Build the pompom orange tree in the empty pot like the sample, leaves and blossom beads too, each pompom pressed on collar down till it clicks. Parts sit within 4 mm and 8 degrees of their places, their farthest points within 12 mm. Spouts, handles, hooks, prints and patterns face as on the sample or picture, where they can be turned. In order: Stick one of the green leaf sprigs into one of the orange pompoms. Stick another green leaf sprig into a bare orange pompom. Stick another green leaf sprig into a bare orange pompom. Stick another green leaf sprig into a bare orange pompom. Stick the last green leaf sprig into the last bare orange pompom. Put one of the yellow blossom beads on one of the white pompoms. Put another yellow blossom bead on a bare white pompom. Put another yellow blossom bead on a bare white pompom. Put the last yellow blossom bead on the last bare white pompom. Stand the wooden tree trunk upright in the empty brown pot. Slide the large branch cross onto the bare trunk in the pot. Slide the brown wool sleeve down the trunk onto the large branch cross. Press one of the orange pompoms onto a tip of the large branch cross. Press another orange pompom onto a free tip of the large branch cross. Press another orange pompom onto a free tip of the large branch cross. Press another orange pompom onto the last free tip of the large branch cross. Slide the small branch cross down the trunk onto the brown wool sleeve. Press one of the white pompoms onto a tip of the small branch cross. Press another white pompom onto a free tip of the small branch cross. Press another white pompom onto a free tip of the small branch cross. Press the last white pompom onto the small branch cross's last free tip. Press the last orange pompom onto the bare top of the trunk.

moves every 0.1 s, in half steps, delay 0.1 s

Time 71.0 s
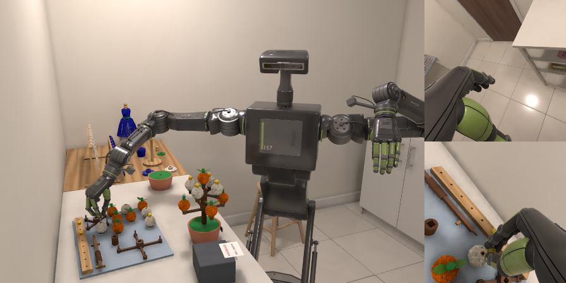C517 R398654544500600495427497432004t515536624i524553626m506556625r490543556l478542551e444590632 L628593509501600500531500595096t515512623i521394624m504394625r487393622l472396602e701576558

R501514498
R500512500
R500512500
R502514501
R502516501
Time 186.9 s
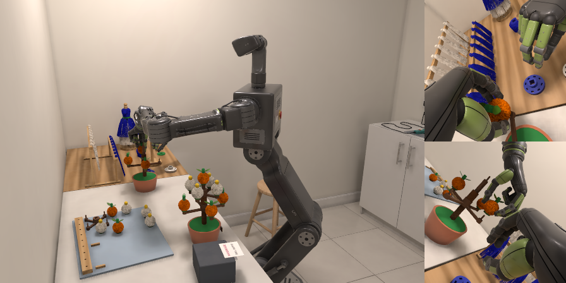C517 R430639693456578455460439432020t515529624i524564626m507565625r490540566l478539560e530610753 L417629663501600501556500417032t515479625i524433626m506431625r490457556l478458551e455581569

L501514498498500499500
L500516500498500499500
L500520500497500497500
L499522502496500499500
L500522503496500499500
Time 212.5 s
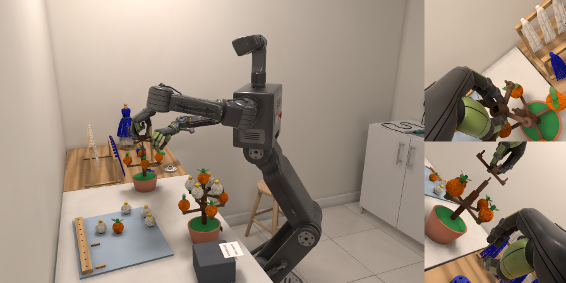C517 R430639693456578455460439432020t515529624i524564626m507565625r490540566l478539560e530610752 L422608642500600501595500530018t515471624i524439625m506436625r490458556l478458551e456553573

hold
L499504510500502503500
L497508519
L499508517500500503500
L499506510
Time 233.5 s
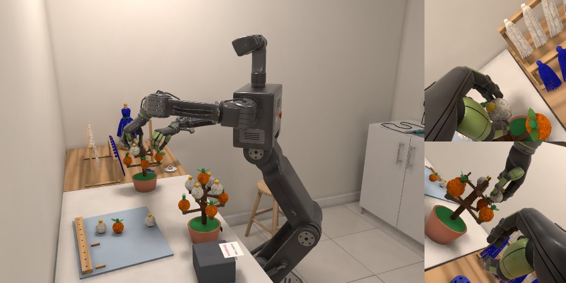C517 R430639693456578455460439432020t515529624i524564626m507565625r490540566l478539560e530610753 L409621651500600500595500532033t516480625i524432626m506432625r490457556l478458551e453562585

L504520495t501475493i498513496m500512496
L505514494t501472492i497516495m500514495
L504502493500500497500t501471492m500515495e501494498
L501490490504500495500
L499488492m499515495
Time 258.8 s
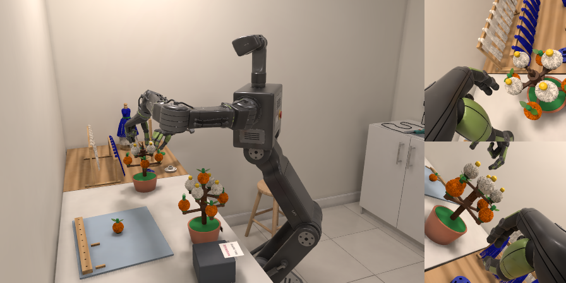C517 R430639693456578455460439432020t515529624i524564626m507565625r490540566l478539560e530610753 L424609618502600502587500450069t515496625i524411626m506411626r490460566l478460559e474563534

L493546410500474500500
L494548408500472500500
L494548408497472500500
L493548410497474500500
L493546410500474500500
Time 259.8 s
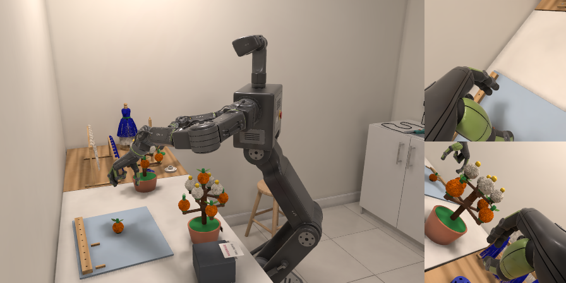C517 R430639693456578455460439432020t515529624i524564626m507565625r490540566l478539560e530610753 L419636569501600503600500499069t515496625i524411626m506411626r490460566l479461560e498573515

L494546411500474500500
L495544414499474502500
L496536428499478502500
L497526448500484500500
L499512473500490500500
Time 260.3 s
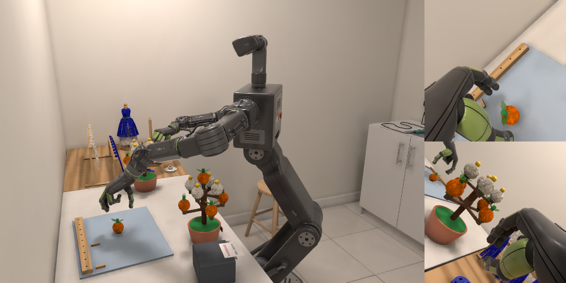C517 R430639693456578455460439432020t515529624i524564626m507565625r490540566l478539560e530610753 L416648546500600503598500522069t515496625i524411626m506411626r490460566l479461560e503574513

L501502493
hold
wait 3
L503496503
hold
L503494503
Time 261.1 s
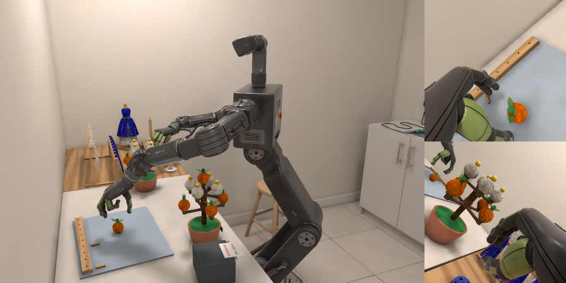C517 R430639693456578455460439432020t515529624i524564626m507565625r490540566l478539560e530610753 L416650543500600503596499526069t515496625i524411626m506411626r490460566l479461560e503575513

hold
hold
hold
L500522503t500496500i500504500m500505500
L498546506497502500500
L496554507t500496500i500504500m500505500
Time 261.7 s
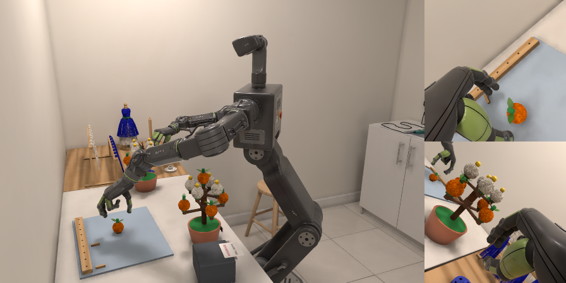C517 R430639693456578455460439432020t515529624i524564626m507565625r490540566l478539560e530610753 L416654543500600503596499526065t515494625i524413626m506414626r490460566l479461560e501575514

L498548509t500496500i500504500m500505500e470504511
L499540507t500496500i500505500m500506500e474502512
L500530506t500496500m500506500
L503518503t500496500i500505500m500506500
Lt500496500i500505500m500506500
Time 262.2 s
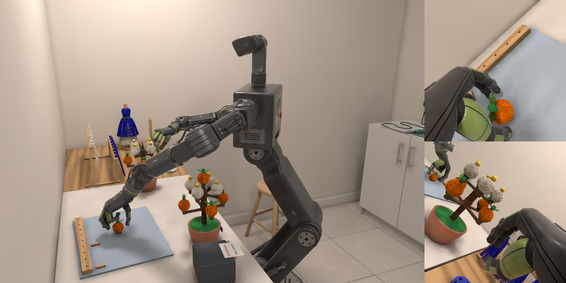C517 R430639693456578455460439432020t515529624i524564626m507565625r490540566l478539560e530610753 L415665545500600502597499526053t515489625i524419626m506422626r490460566l479461560e495576517

L502496501t500496500i500505500m500506500
Lt500496500i500506500m500506500
Lt500496500i500506500m500506500
Lt500495500i500506500m500506500
Lt500495500i500506500m500507499
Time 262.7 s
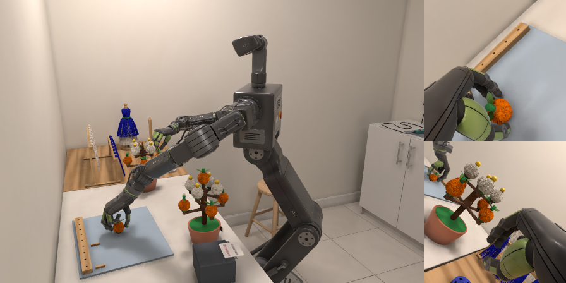C517 R430639693456578455460439432020t515529624i524564626m507565625r490540566l478539560e530610753 L415666544500600502597500526039t515483625i524427626m506431626r490460566l479461560e495577517

Lt500500499i500506500m500501499
Li500506500
Li500506500
Lt500491500i499503499m500505499
Lt502479497i499507497m500510497r500500497l500499498
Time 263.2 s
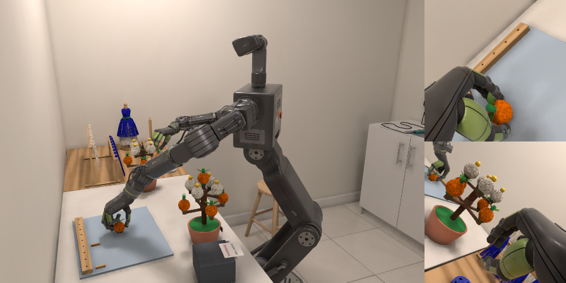C517 R430639693456578455460439432020t515529624i524564626m507565625r490540566l478539560e530610753 L415666545500600502597500526035t515484624i524435626m506433625r490460566l479461560e495577517

Lt503469493i498511496m499513495l501500497
Lt503470491i498513495m499514494r500500497l501500497
L502494501t502470491i498515495m499515494r500500497l501500498
L503478500t502473492m500515494r500500497l500500498
L502460504r500500497l500500498
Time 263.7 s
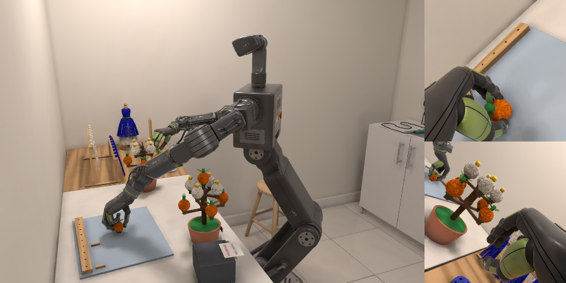C517 R430639693456578455460439432020t515529624i524564626m507565625r490540566l478539560e530610753 L415665544500600502597499526026t516477624i524436625m506436625r490460563l479461556e495577517

L504446520t502473492r500500497l500500498
L506438539
L505434565500498500500r500499497l500499498
L504432582
L504432590
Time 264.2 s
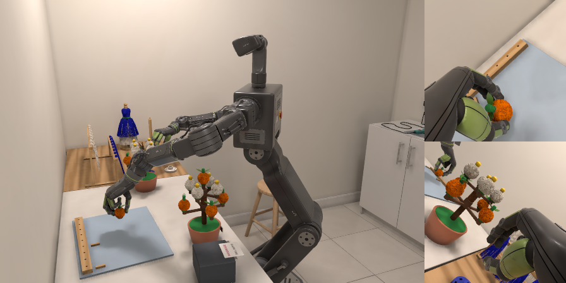C517 R430639693456578455460439432020t515529624i524564626m507565625r490540566l478539560e530610753 L415652552500600502597500526029t515479624i525436625m507435625r490460559l479460553e497575516

L507432590501498498500t502470491r500499499l500499499
L507432590e455484525
Re498498499 L507432590e449480532
L507432590t503469491i497514496r499499499l500499499e448480537
L507434590500498500500e445480543
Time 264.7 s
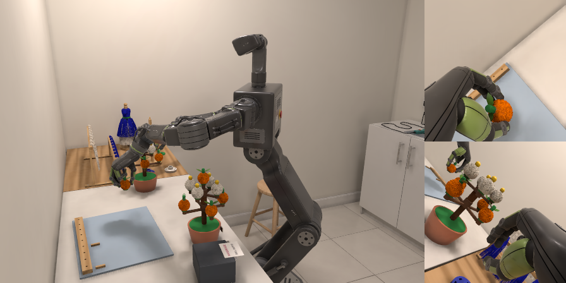C517 R430639693456578455460439432020t515529624i524564626m507565625r490540566l478539560e530609752 L416634576500600502596500527030t515481624i525436625m507434625r490459557l478459552e487571522

L507432590501498498500e442470553
L507432590e442468558
L507432590
L507432590500498500500
L508434589
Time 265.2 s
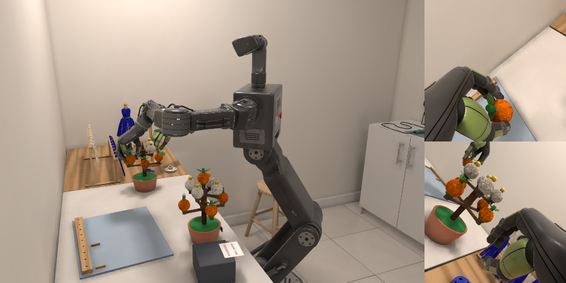C517 R430639693456578455460439432020t515529624i524564626m507565625r490540566l478539560e530609753 L418616600501600502596499528031t516481625i524435626m507434626r490458556l478458551e472564535

L509436592
L509446597501500498500e459462586
L509462600501498498500e462466591
L508490602e464484598
L509516600e468504593
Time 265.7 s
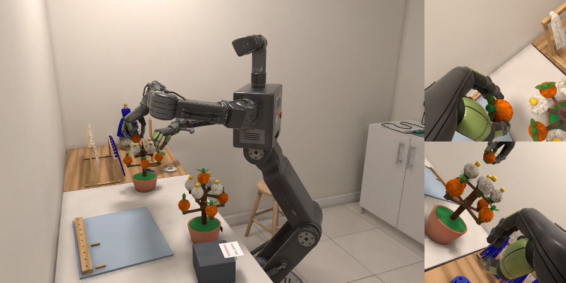C517 R430639693456578455460439432020t515529624i524564626m507565625r490540566l478539560e530609753 L419602625501600502595499530031t516481625i524435626m507434626r490458556l478458551e461555557

L508528583e477508580
L505524562
L504514532
hold
hold
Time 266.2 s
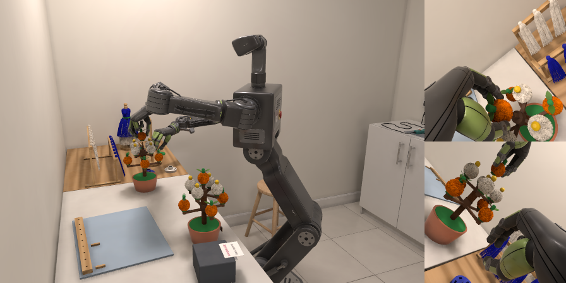C517 R430639693456578455460438432020t515529624i524564626m507565625r490540566l478539560e530609753 L420607645501600502595499530031t516481625i524435626m507434626r490458556l478458551e455556575

hold
hold
L501498498500498500500
L503500500
L504506501494500500500
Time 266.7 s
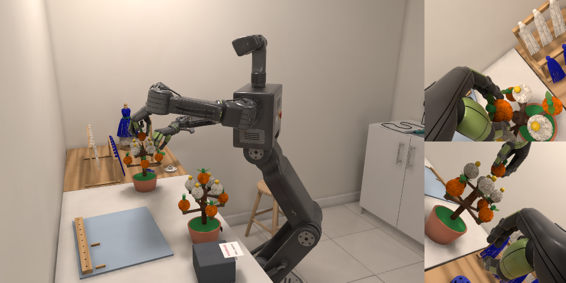C517 R430639693456578455460439432020t515529624i524564626m507565625r490540566l478539560e530609753 L420607644501600502595499531031t516481625i524435626m507434626r490458556l478458551e455556575

L503510500493500502500
L502512501
L501512498
L501514498
L503516497
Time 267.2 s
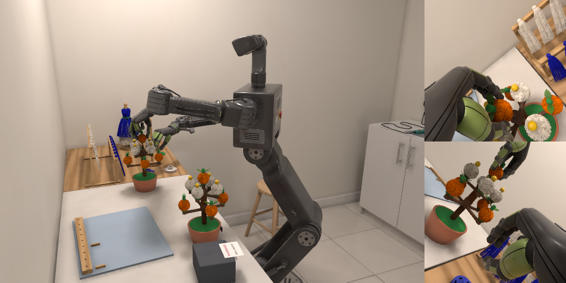C517 R430639693456578455460439432020t515529624i524564626m507565625r490540566l478539560e530609753 L420610645500600499595500531031t516481625i524435626m507434626r490458556l478458551e455557577

L503518497
L501516498
L503520500
L503522497
L503520497
